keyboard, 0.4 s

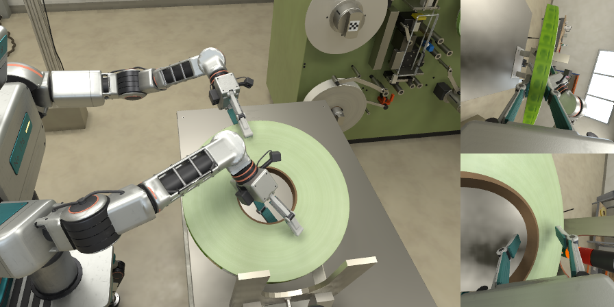R 157 851 630, 57 79 -23, 52 -56 -65, 88. L 59 750 870, 39 39 -83, 8 -92 -39, 30. Camera 2045, 1 69 72, 100 -2 0

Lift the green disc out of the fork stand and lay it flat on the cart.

R> d1 x40 L> x30
